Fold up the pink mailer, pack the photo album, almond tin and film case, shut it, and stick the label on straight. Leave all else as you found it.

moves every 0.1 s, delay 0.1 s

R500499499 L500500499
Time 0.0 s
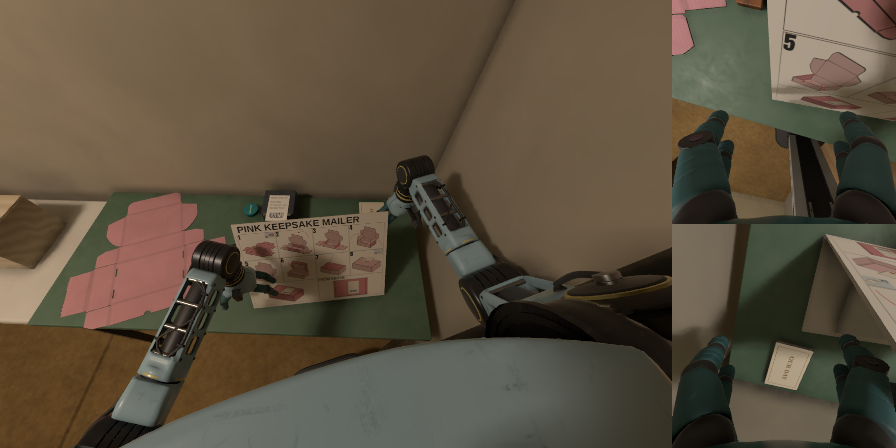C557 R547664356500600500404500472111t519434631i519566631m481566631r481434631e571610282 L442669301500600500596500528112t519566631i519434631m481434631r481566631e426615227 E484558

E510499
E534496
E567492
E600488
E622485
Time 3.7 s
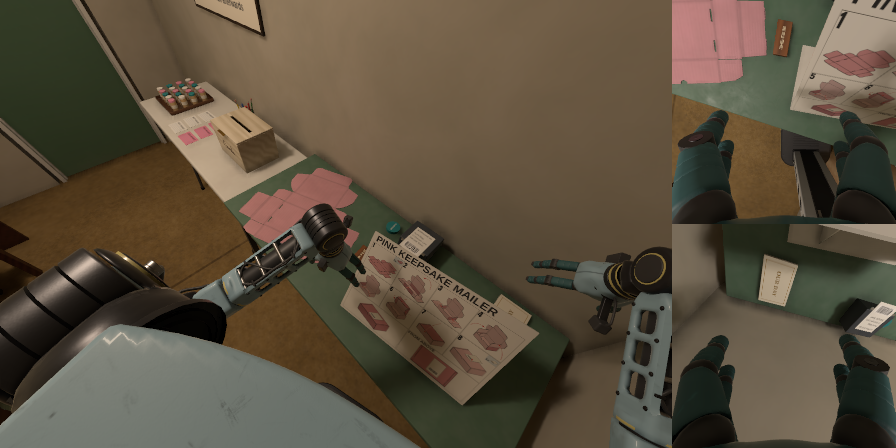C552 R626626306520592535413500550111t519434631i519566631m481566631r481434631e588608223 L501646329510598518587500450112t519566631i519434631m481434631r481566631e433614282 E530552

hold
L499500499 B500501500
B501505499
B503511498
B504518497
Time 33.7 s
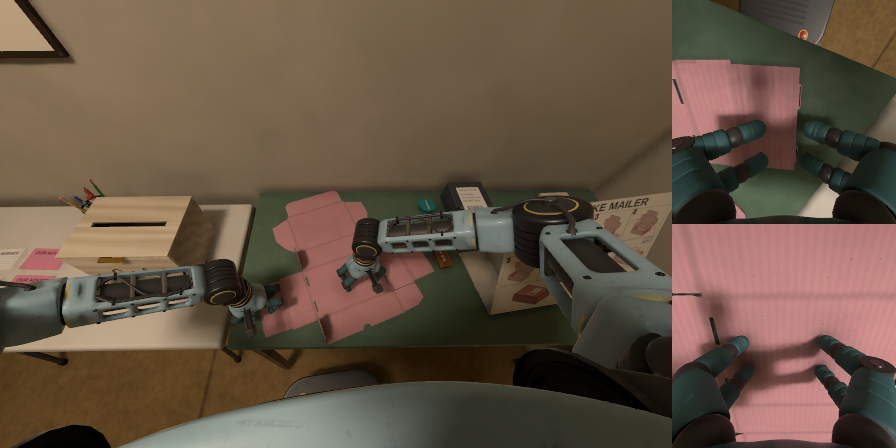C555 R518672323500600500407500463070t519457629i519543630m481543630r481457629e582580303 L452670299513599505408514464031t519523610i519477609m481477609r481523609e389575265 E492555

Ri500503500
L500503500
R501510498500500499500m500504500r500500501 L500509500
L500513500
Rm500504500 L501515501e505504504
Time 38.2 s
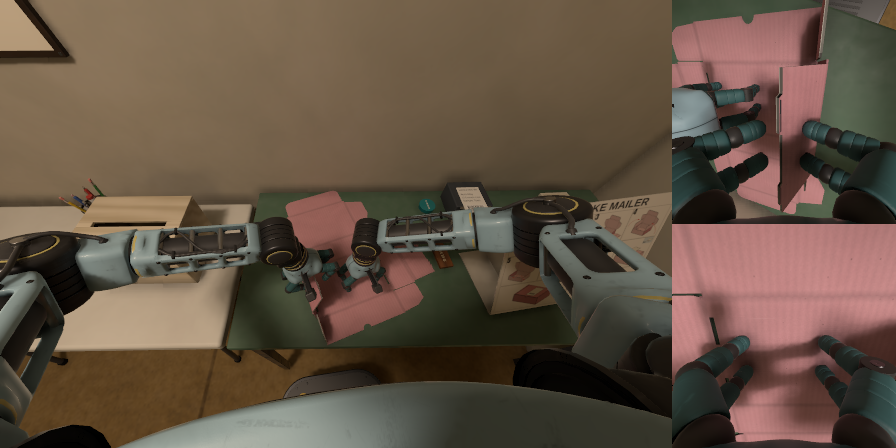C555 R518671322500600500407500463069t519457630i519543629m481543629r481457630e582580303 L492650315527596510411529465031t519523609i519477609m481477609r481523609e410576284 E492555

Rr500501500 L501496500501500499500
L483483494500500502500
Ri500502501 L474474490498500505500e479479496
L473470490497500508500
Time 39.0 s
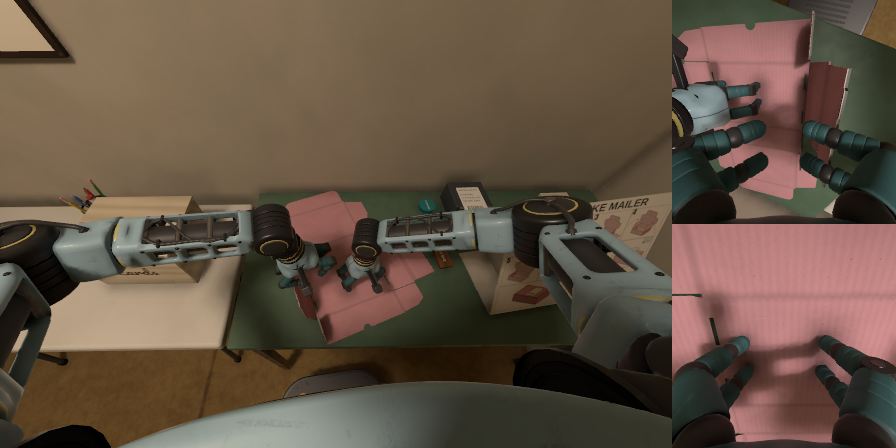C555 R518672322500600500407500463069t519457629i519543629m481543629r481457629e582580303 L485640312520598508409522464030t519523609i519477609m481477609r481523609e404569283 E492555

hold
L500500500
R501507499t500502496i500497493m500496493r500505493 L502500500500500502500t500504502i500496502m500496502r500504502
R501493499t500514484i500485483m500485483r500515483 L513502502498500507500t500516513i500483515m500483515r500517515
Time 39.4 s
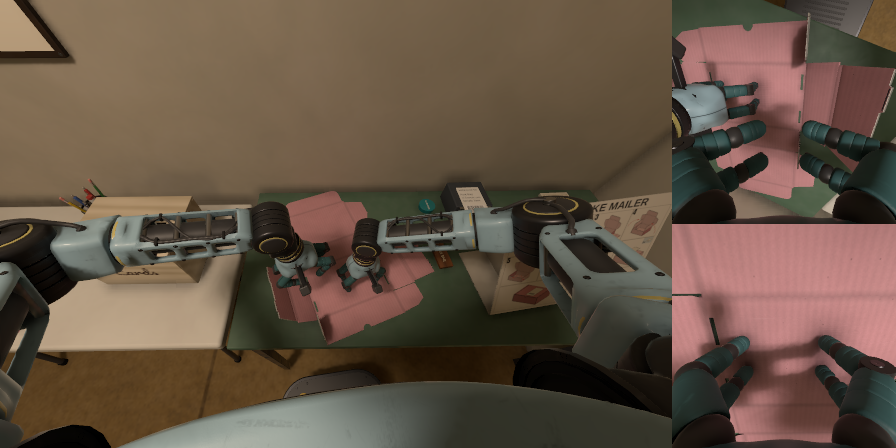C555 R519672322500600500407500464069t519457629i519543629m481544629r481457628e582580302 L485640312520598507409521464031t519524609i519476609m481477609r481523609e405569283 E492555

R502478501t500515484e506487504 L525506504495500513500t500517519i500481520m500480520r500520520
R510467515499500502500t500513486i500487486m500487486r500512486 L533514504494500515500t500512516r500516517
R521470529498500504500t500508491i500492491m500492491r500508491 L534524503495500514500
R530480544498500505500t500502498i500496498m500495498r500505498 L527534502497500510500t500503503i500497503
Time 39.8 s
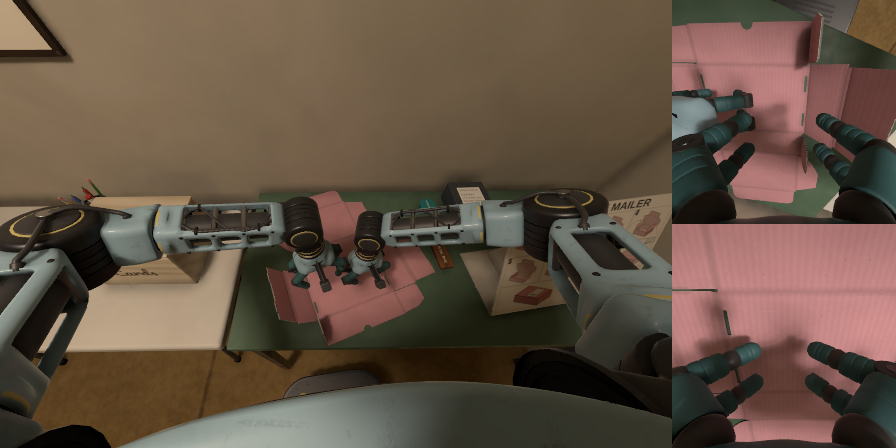C555 R521664325499600499407498463037t519474611i519527612m481527612r481473612e586575302 L494644313505600501407505464066t519540628i519458628m481457628r481542628e420571290 E492555

R534488552498500506500t500509495i500486493m500486493r500514493 L519542503
R535492556498500506500t500501499i500498499m500498499r500502499 L513547503
R534495557498500506500t500508495i500489493m500490493r500510493 L510547503
R529502553498500506500t500498501i500504501m500504501r500496501 L506540502t500501500
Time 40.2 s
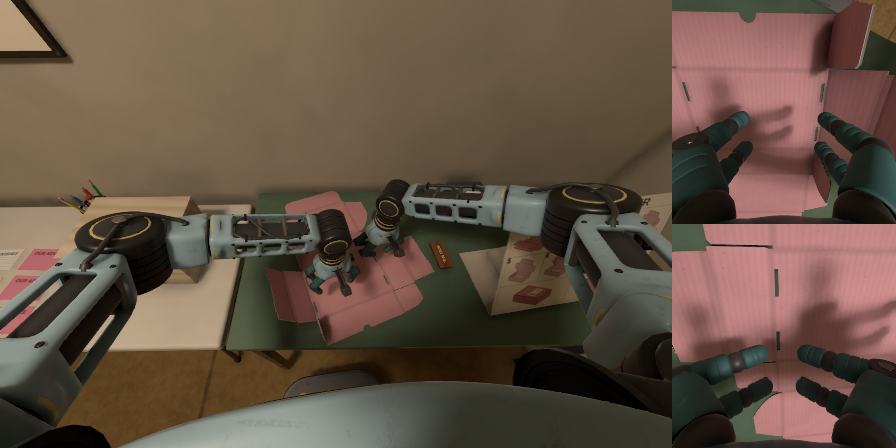C555 R532661344491600496407490463024t519479608i519520608m481520608r481481608e590572301 L500659314499600499407499463070t519542629i519457629m481457629r481543629e432578290 E492555

R522511547 L503530501e512512496
R512522537 L501517500
R504527529
R500521517501500500500 L499502499
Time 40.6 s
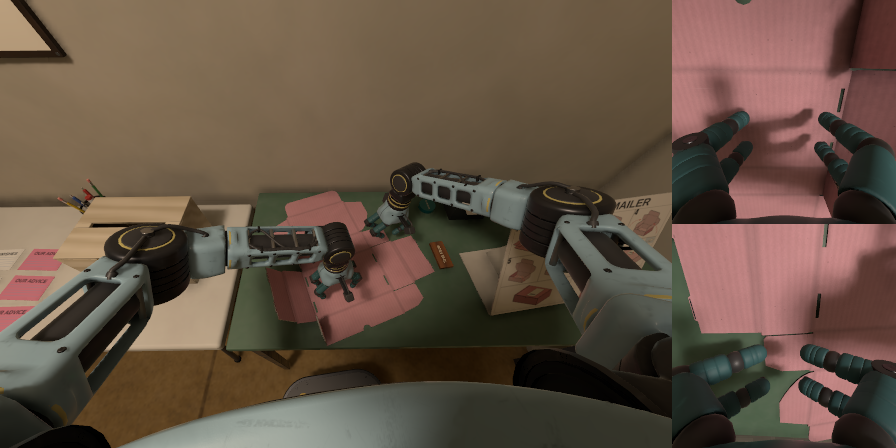C555 R538666358487599494408486464029t519477609i519522609m481522609r481478609e581577303 L501666315500600500407500463070t519543629i519457629m481457629r481543629e435581289 E492555

hold
hold
hold
hold
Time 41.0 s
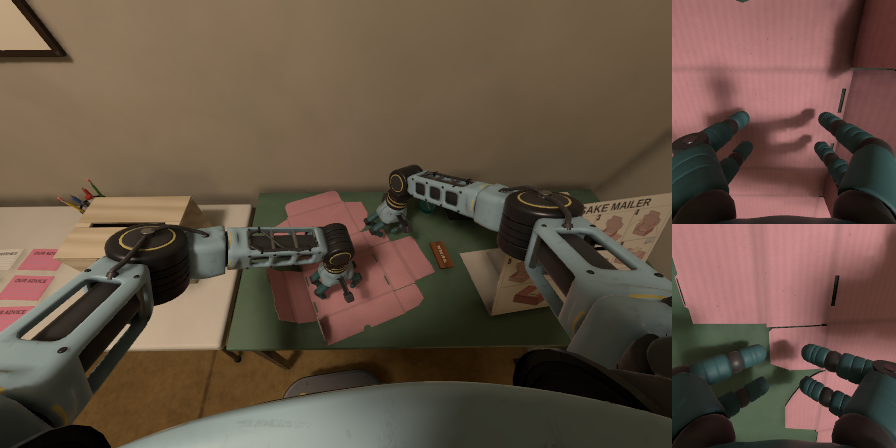C555 R538669361487599494408486464029t519477609i519523609m481523609r481477609e577579304 L501666315500600500407500463070t519543629i519457629m481457629r481543629e435581289 E492555

hold
hold
hold
R498499499 L498499498
hold
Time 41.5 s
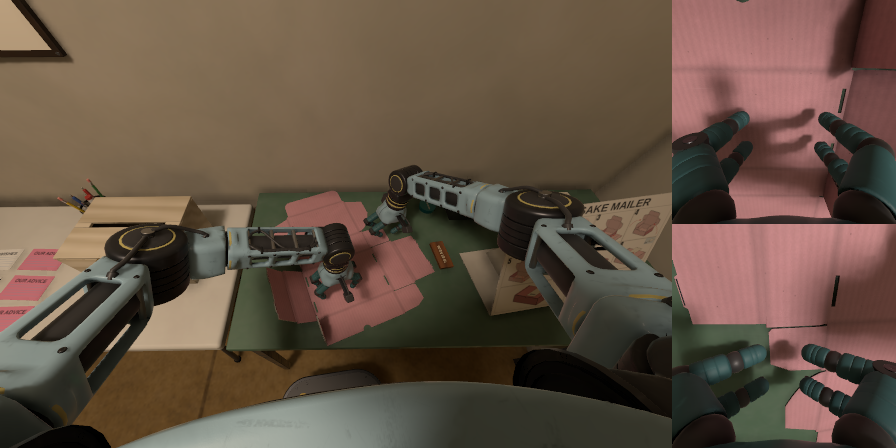C555 R538669361487599494408486464029t519477609i519523609m481523609r481477609e577579304 L501666315500600500407500463070t519543629i519457629m481457629r481543629e435581289 E492555

hold
hold
hold
R500499498 L500506498
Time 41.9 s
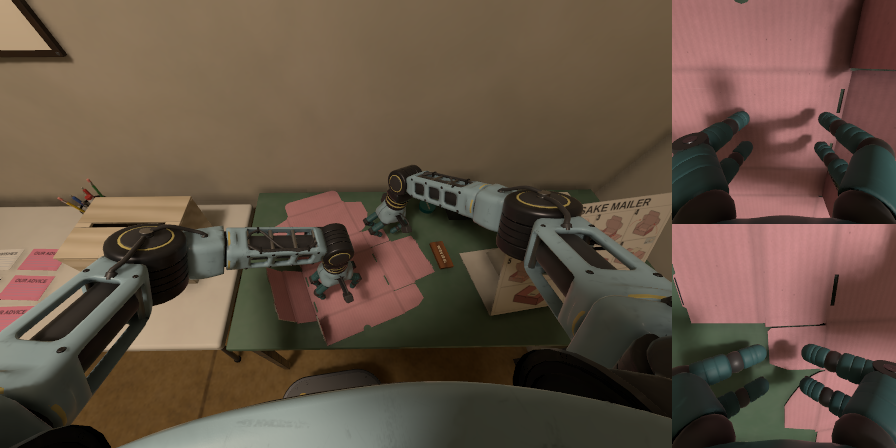C555 R538669361487599494408486464029t519477609i519523609m481523609r481477609e577579304 L500666315500600500407500463070t519543629i519457629m481457629r481543629e435581289 E492555

R500500498 L500513498
R500505498 L500516498
R500510498 L500515499
R499514498 L499513499
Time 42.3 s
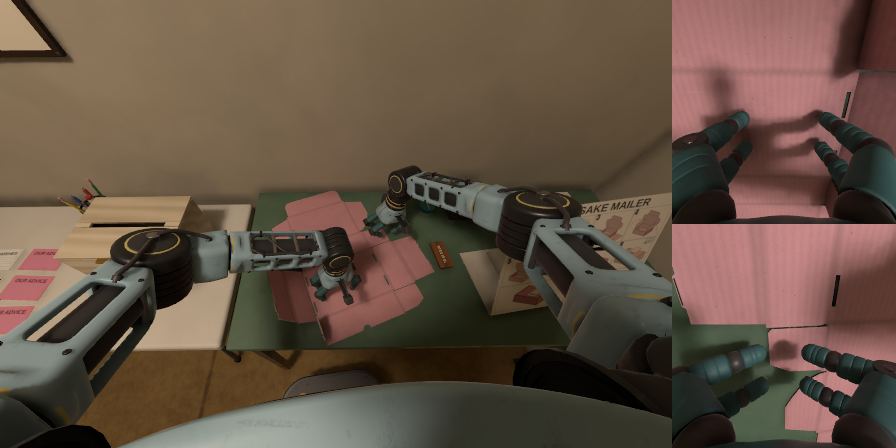C555 R538671361487599494408486464029t519477609i519523609m481523609r481477609e576580304 L501671314500600500407500463070t519543629i519457629m481457629r481543629e436583288 E492555

R499514499 L499511499
R498512499 L498510499
R498510499
R494507498 Lt500500501
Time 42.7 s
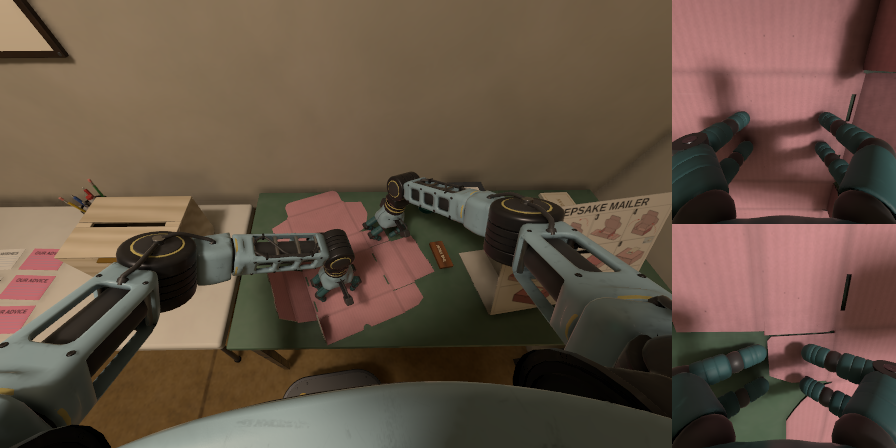C555 R538675361487599494408486464029t519477609i519523609m481523609r481477609e572582304 L501672315500600500407500464070t519543629i519457629m481457629r481544629e437584288 E492555

R492504498
R491501497
R491499497 Lm500500501r500499501
R492495497e502494502
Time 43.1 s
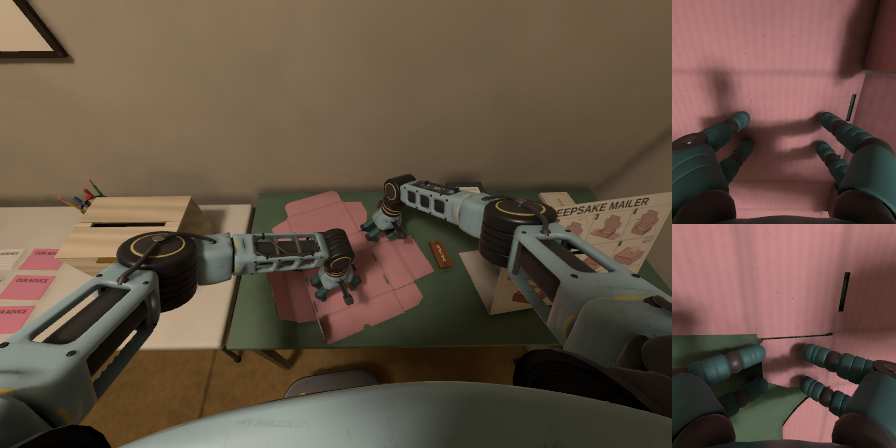C555 R536676361488599495408487464031t519476610i519523609m481523609r481476609e571583304 L501672315500600500407500463070t519544629i519458629m481457629r481544629e437584288 E492555

R493489497 Lt500499501i500499501r500498501
R492482497 Lm500499501
R490478496t500504498r500504498
R486475494t500505498r500505498 Lt500498501i500498501m500498501r500497501
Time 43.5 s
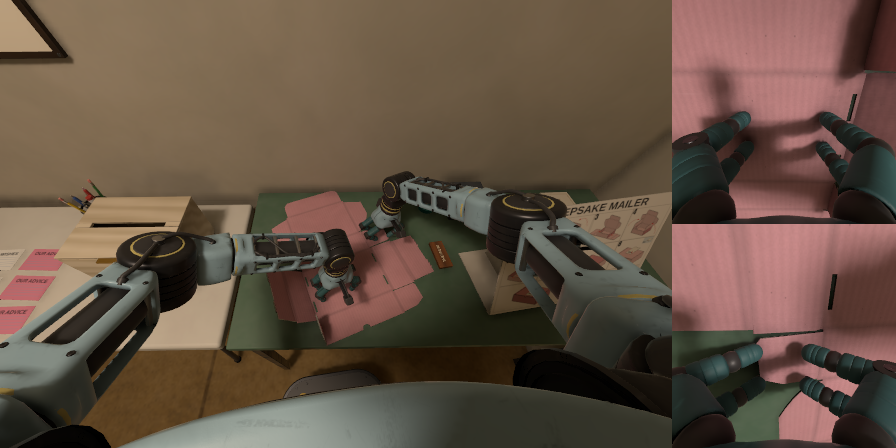C555 R534671360488599495408487464033t519474611i519523609m481523609r481474611e574579305 L500672315500600500407500463070t519544629i519458629m481458629r481545629e437584288 E492555

R482474492
R476475490t500506497r500506497 Lr500496500
R471479488 L498510499i500497501
R465485486t500506498r500506498 Lt500498500m500498501r500496500
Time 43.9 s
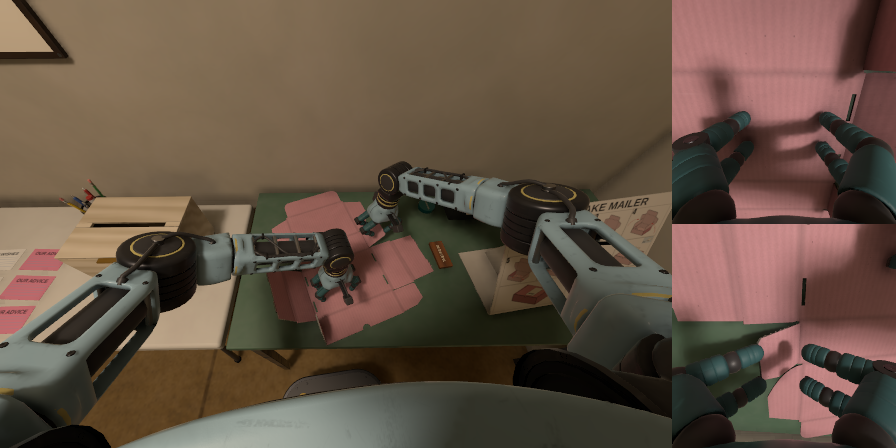C555 R529662358488599495408487464030t519477608i519523609m481523609r481477608e577575306 L500672316500600500407500463070t519544630i519458629m481458629r481544629e437584288 E492555

R462492485 Lm500498501
R461500484
R462508485t500500501r500501501e481504503
R465515486r500499502e478507502
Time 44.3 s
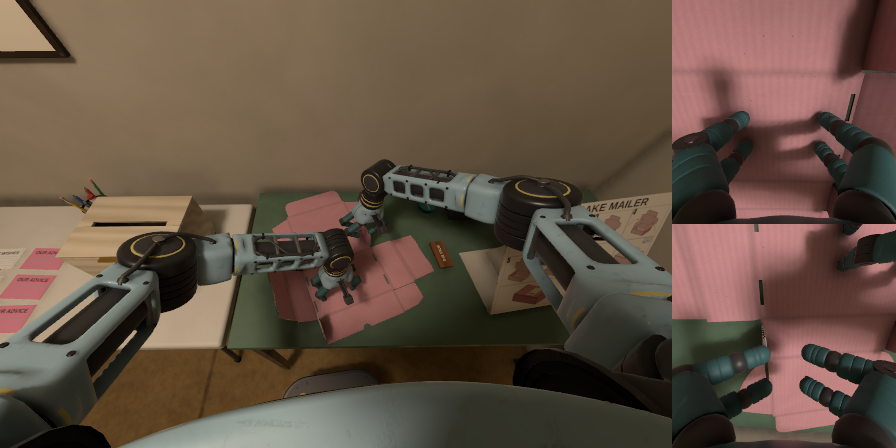C555 R517660353488599495408487464025t519481607i519523609m481523609r481481607e574575308 L501672316500600500407500463070t519543629i519457630m481457630r481542629e438584289 E492555

R470519488t500497502r500498503e476509501
R480516492r500497503
Rt500496502r500496503 L499510499t500499501r500499501
Rt500496502r500496502 Lm500499500
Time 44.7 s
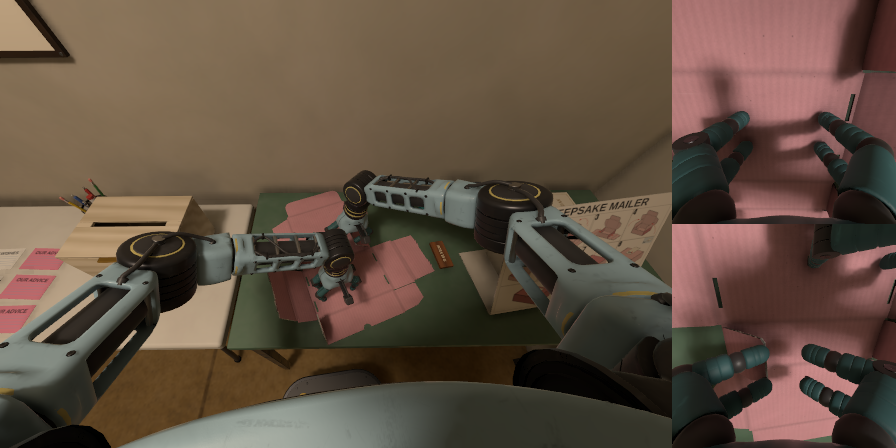C555 R509665350488599494408487464027t519479608i519523609m481523609r481480609e567578308 L501672316500600500407500463070t519543629i519457630m481456630r481542629e438584288 E492555

Rr500495502
R501501500
Rt500500499r500494502
R499505499r500495501 Li500499500
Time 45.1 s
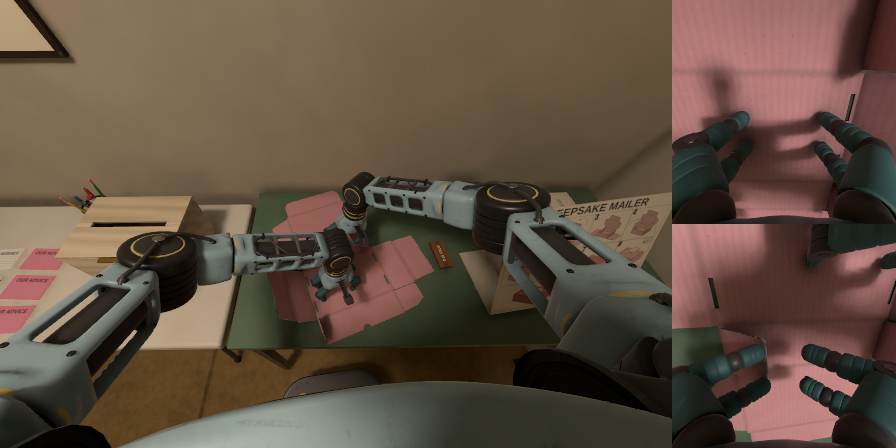C555 R509665350488599495408487464030t519476610i519523609m481523609r481477610e567578307 L501672315500600500407500463070t519543629i519457630m481457629r481542629e438584288 E492555

R495513498r500497500 Lt500499500m500499500r500499500
R494520498
R495523498
R498520499r500501500 Lt500499501r500500501
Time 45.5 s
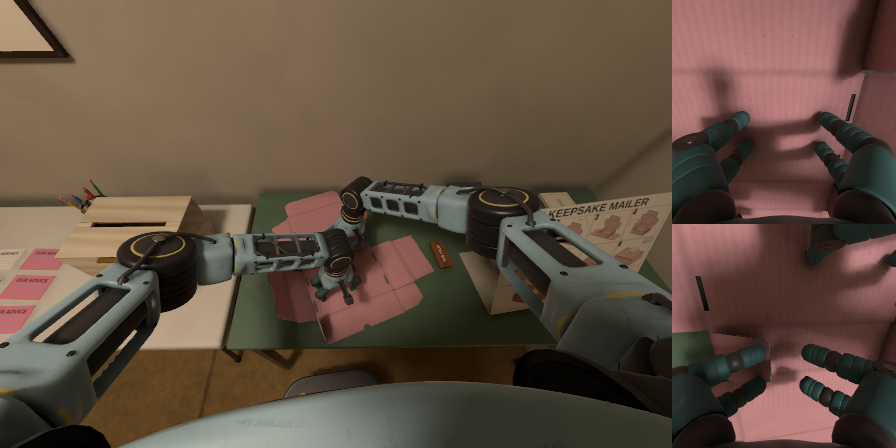C555 R507671349487599494408486464030t519477609i519523609m481523609r481475610e564581306 L501672315500600500407500463070t519543629i519457629m481457629r481543629e438584288 E492555

R500514500
R500508500
R500504500r500501500
R501494500
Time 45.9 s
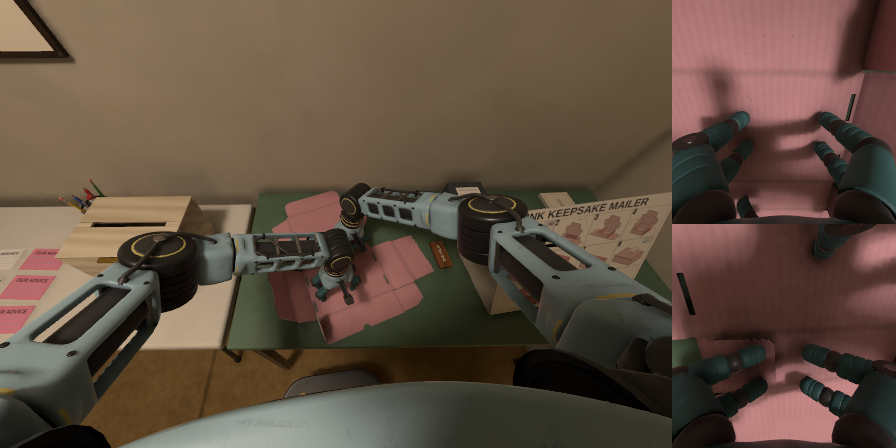C555 R507674349487599495408486464029t519477608i519523609m481523609r481476608e562583306 L501672316500600500407500463070t519543630i519457629m481457629r481543630e438584288 E492555

R504478501t500500501
R510462503
R518451504r500501501e534473507
R528453499r500501500e542472503 Lt500499500
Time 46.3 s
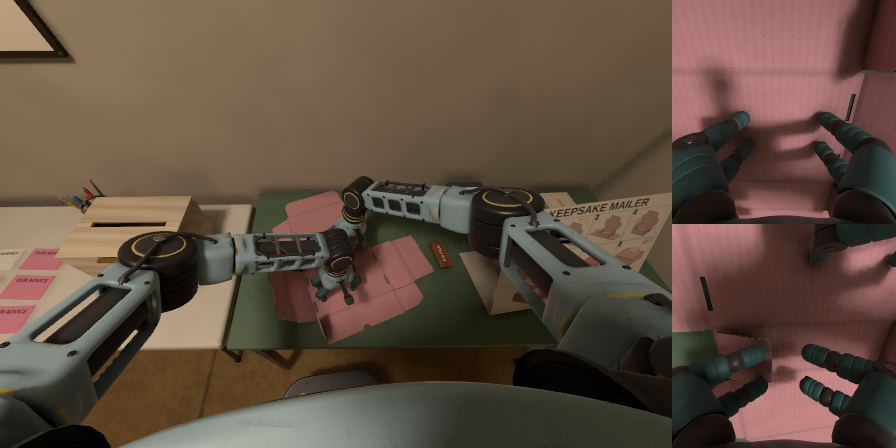C555 R510664350487599495408486464029t519477609i519523609m481523609r481476609e569577307 L501672315500600500407500463070t519543630i519457629m481457629r481543630e438584288 E492555

R539463489e550476496 Lm500499501
R548474478e557480488
R554483471 Li500498501
R556488466
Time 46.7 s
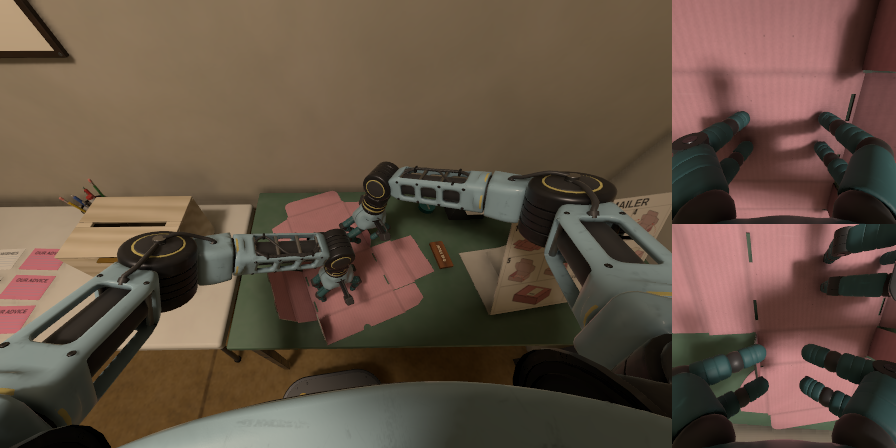C555 R524653344487599496408487464029t519477609i519523609m481523609r481477609e588570304 L501672315500600500407500463070t519543629i519457629m481457629r481543629e438584288 E492555

R555492463
R552497459
R548504455 Li500498501
R545510452 Lt500499500r500501500
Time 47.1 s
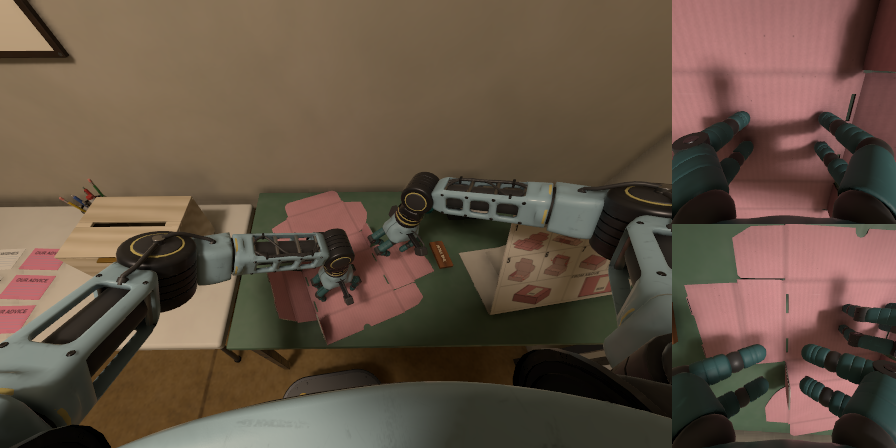C555 R542652332487599496408486463029t519477609i519523609m481523609r481477609e605566293 L501672316500600500407500463070t519543629i519457629m481457629r481543629e437584288 E492555

R542515450
R536520453
R530526460
R520532471 Lm500498500
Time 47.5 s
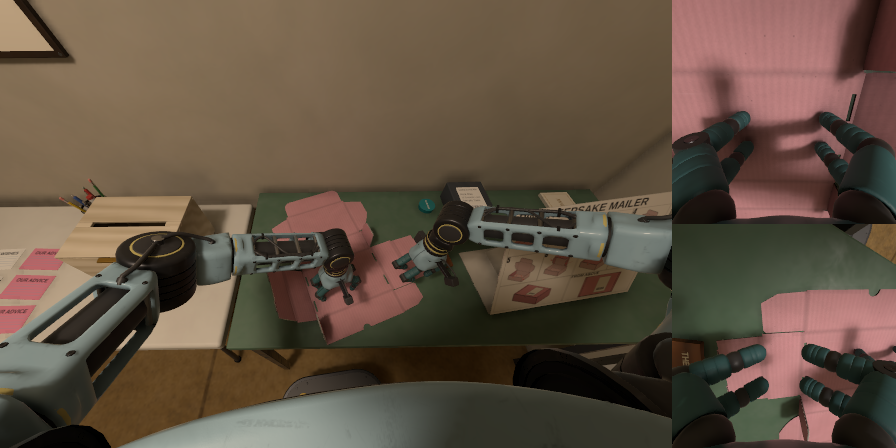C555 R555658316487599495408486464029t519477609i519523609m481523609r481477609e615565281 L501672316500600500407501463070t519544629i519458629m481457630r481543629e437584289 E492555

R511537483e498507500
R504532493e494508506
R501520498
R499508500 Lt500498501i500497501r500500501
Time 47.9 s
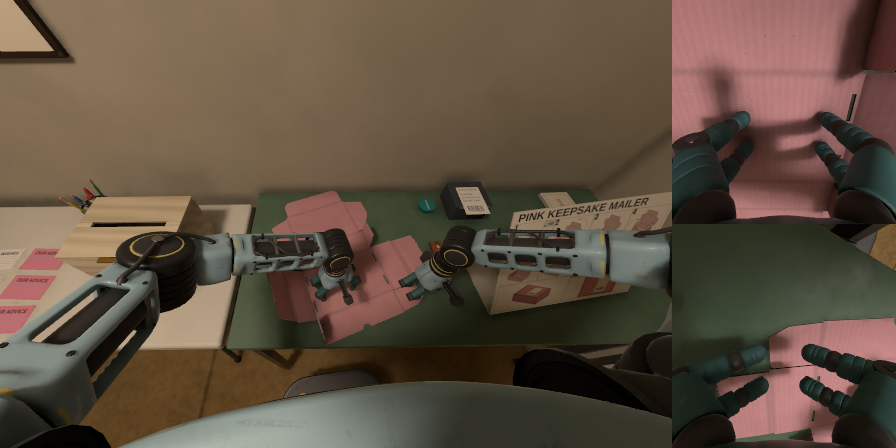C555 R558668312487599494408486464029t519477609i519523609m481523609r481477609e615567281 L501672316500600500407500463070t519544629i519458629m481457629r481543629e437584288 E492555

hold
Li500497500
hold
Lm500498500
hold
R500500501
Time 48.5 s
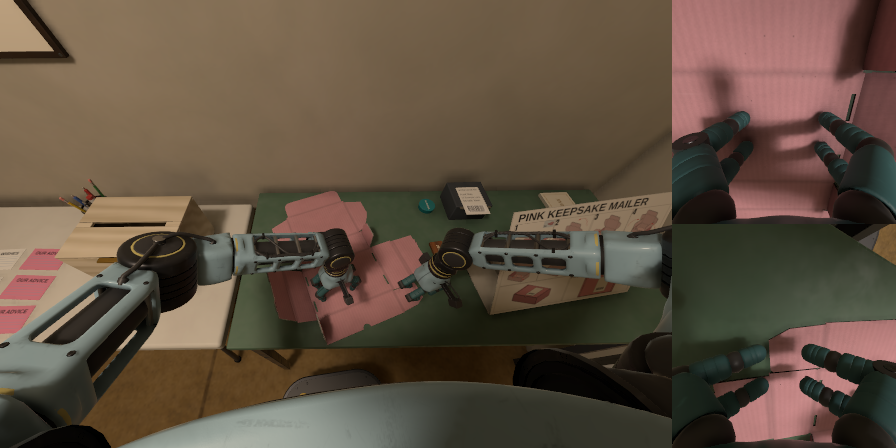C555 R558669312487599495408486464029t519477609i519523609m481523609r481477609e614567282 L501672316500600500407500463070t519543629i519457629m481457629r481543629e437584288 E492555

R500500502
hold
Li500497501
hold
hold
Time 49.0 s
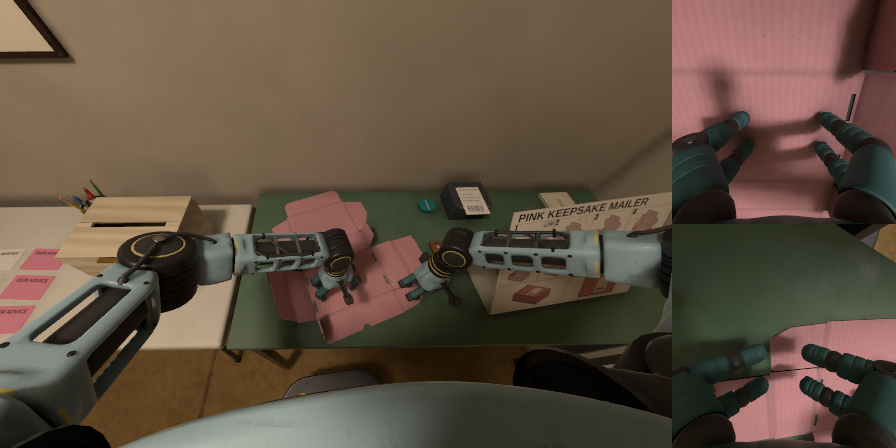C555 R558669312487599494408486464029t519477609i519523609m481523609r481477609e614567282 L501672316500600500407500463070t519543629i519457629m481457629r481543629e437584288 E492555

R500506501 Lm500497501
R500512502
R500516502500499500500
R500515501
R499513500 Li500496500
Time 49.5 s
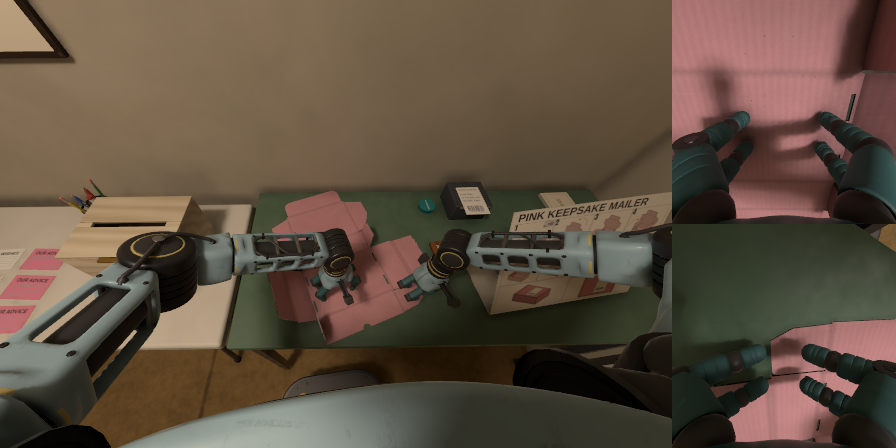C555 R558673313487599494408486463029t519477609i519523609m481523609r481477609e613570283 L501672316500600500407500463070t519543629i519457629m481457630r481543629e437584288 E492555

R498510499 Lr500501500
R494507498 Lm500497500
R492504497
R491501497
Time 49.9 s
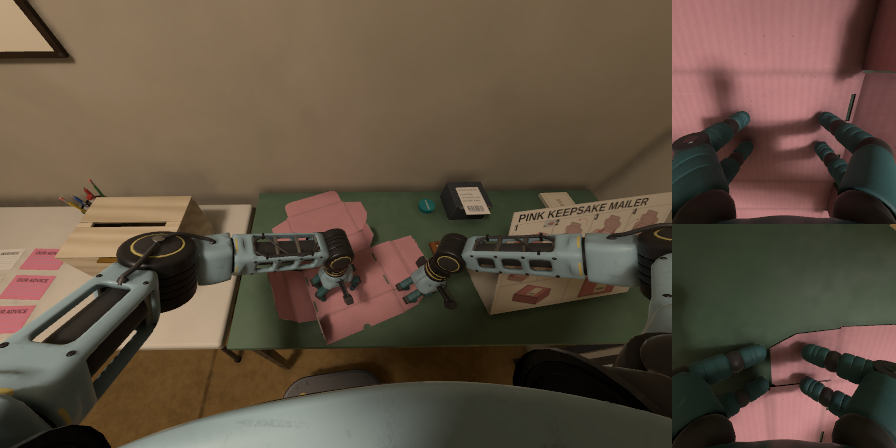C555 R557676312487599494408486463029t519477609i519523609m481523609r481477609e611571284 L501672316500600500407500463070t519543629i519457629m481457629r481543629e437584288 E492555

R492499497
R494494498
R494489498
R494483498t500501499
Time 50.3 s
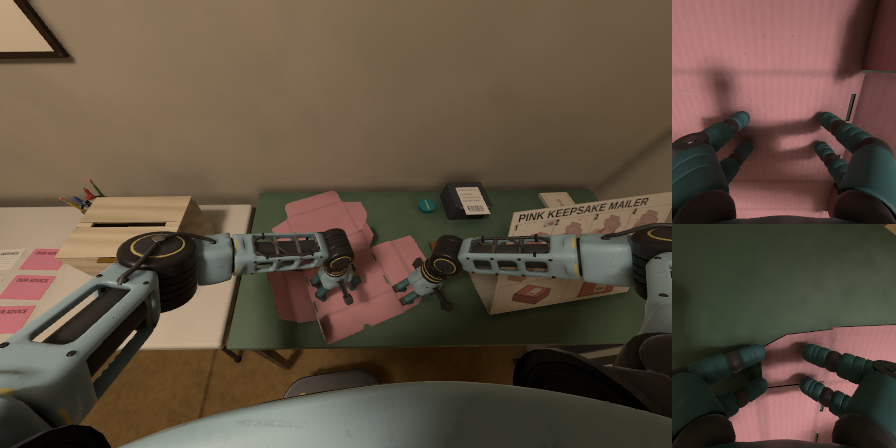C555 R555675312488599495408486463031t519475610i519523609m481523609r481475610e611571284 L501672316500600500407500463070t519543629i519457629m481457629r481543629e437584288 E492555

R492478497
R487475495t500503498r500503499
R483474494r500504498
R477476491t500504498r500505498 Lt499498500
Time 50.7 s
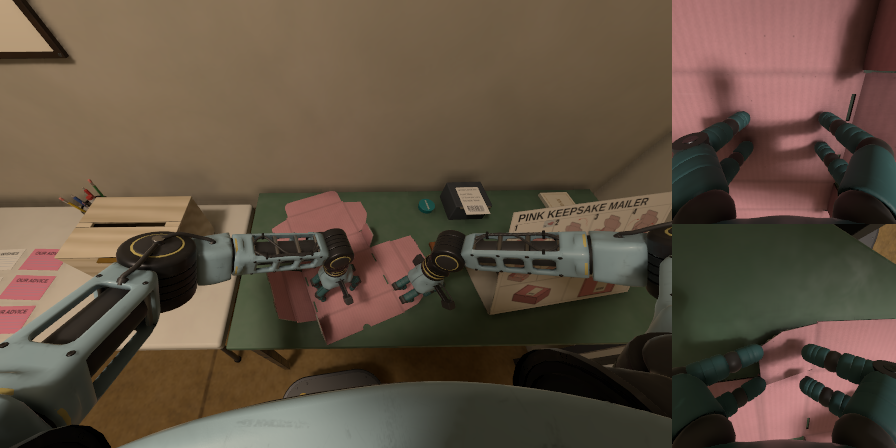C555 R553668311488599495408487463032t519475610i519523609m481523609r481474610e613568283 L500672316500600500407500463070t519543629i519457629m481457629r481543629e437584288 E492555

R472479489
R467484487t500504499r500505499
R463491485
R461499485e482510518 Lt500497501i500496501
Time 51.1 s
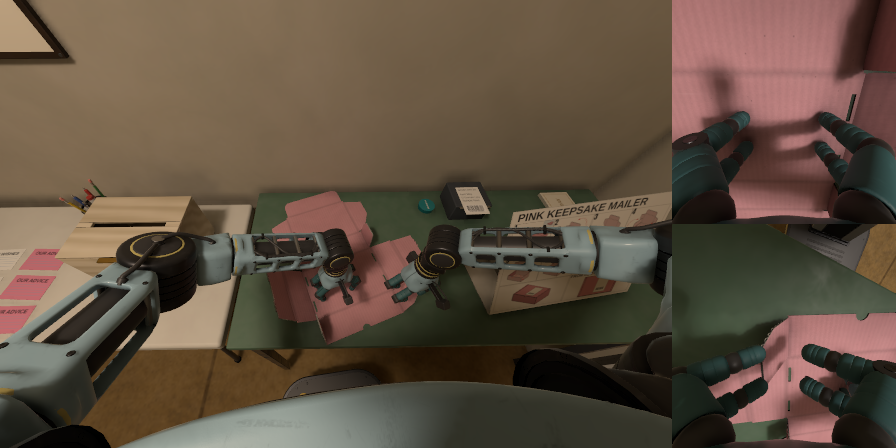C555 R546661308488599495408487463029t519478608i519523609m481523609r481477608e612568284 L500672316500600500407500463070t518543629i519457629m481457629r481543629e437584289 E492555

R462507485t500500501e479513519 Li500496501r500501501
R465516486r500500502 Lt500498501
R469522487t500497502r500498502 Lr500502501
R477526490t500496503r500497503
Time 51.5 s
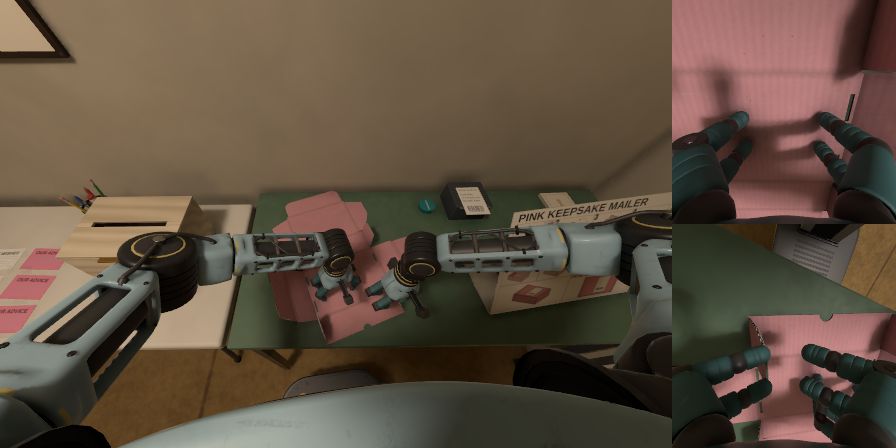C555 R532662303488599495408487463025t519481607i519523609m481523609r481481607e604574292 L501672316500600500407500463070t518542629i519456629m481456629r481542629e438584289 E492555

R485528493t500495503r500496503
R492527497t500495502r500495503 Lr500503501
R496523498t500498500r500496502 Lt500499500m500499500
R499517500t500500499 Lt500499500i500497500
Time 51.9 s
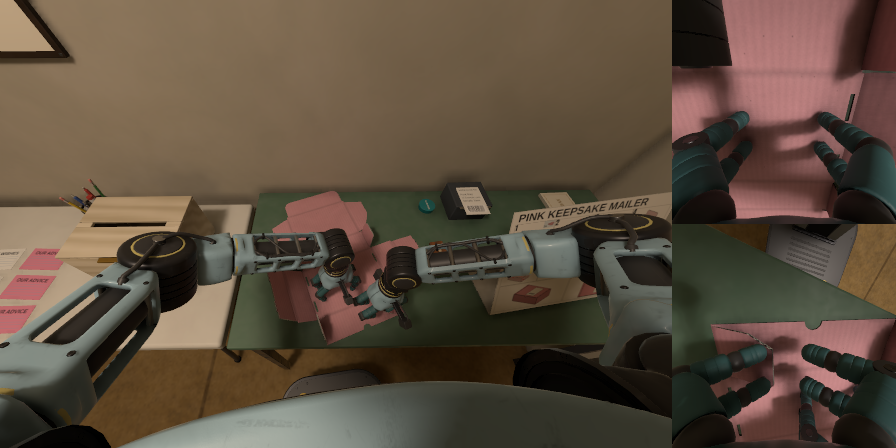C555 R527671300488599494408487463030t519476610i519523609m481523609r481478609e599579293 L501672316500600500407500463070t518543630i519457629m481456629r481542629e437584288 E492555

R500511500 Lr500503500
hold
R500501500r500498501
R502487501 Li500497501m500499501
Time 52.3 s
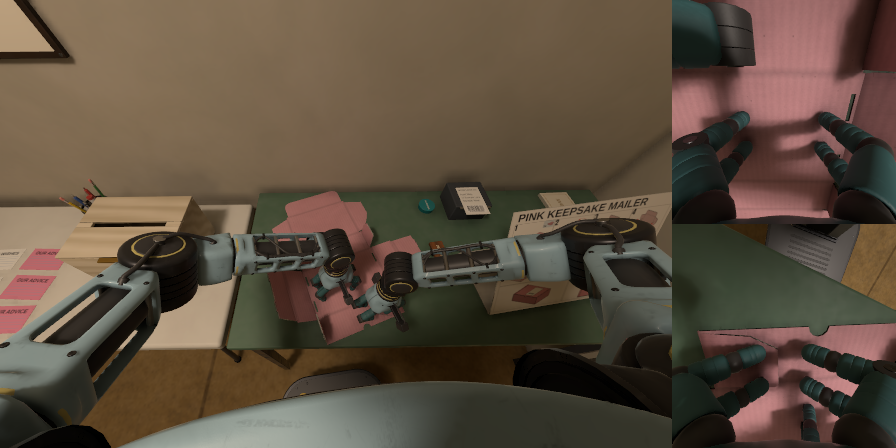C555 R527674300487599495408486463030t519477609i519523609m481523609r481478609e598580293 L501672316500600500407500463070t518543629i519457629m481456629r481543629e437584289 E492555

R506470503
R512456506r500498501 Lm500500501
R518452507
R523454508r500501500
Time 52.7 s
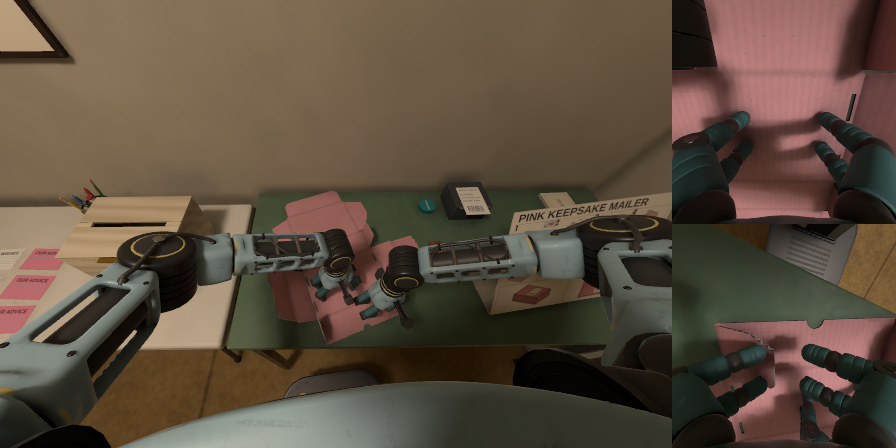C555 R530664301487599495408486463030t519477609i519523609m481523609r481475610e604574291 L501672316500600500407500463070t518543629i519457629m481457629r481543629e437584288 E492555

R526456509r500502499
R529459508 Li500496501
R528463508 Lr500502501
R521474505
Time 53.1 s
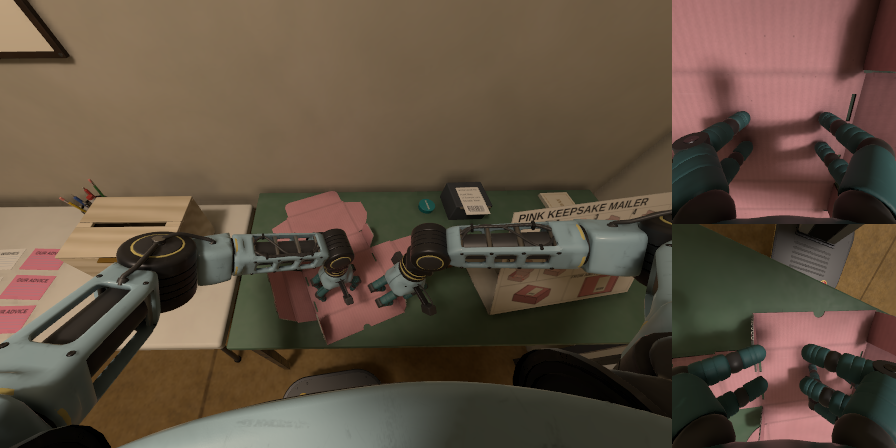C555 R538650304487599495408486463030t519477609i519523609m481523609r481477609e613565284 L501672316500600500407500463070t518543629i519457629m481457630r481543629e437584288 E492555

hold
Li500496500
hold
Lm500500499
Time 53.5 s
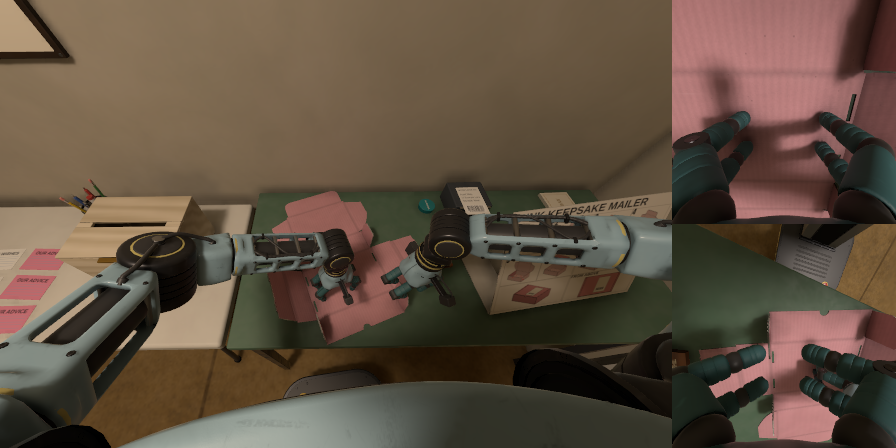C555 R542645305487599495408486463030t519477609i519523609m481523609r481477609e615563282 L501672316500600500407500463070t518543629i519457630m481457630r481543629e437584288 E492555

Li500495500
Rt500498503i500502503m500502503r500498503
Rt500489513i500511513m500511513r500489513
Rt500476521i500526521m500527521r500474521 Lt501498501
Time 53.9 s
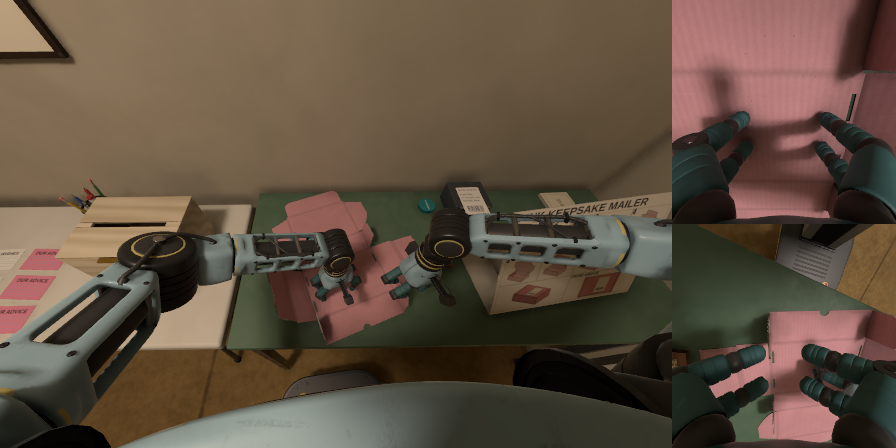C555 R542645305487599494408486463032t519476610i519524611m481524610r481476610e615563282 L501672316500600500407500463070t518543629i519457629m481457629r481543629e437584288 E492555

Rt500463519i500535519m500535519r500465519
Rt500468510i500532511m500532511r500468511 Li500495501m500500501
Ri500519504m500519504r500481504
Ri500511500m500511500r500489500 Lt500498501
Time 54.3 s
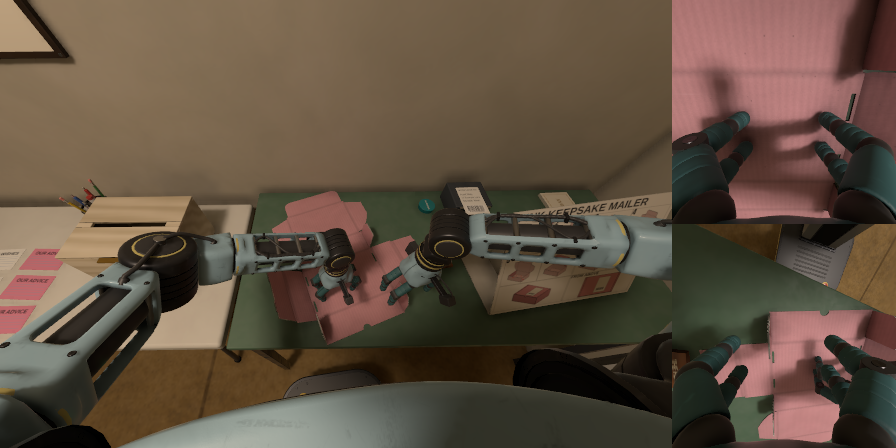C555 R542645305487599494408486463104t519438632i519558631m481559631r481441631e615563282 L501672316500600500407499464070t519543630i519457629m481457629r481543629e437584288 E492555

Rt500498500
hold
Rt500508500i500496500m500497500r500503500
Rt500519504i500484504m500485504r500515504 Lt500498500
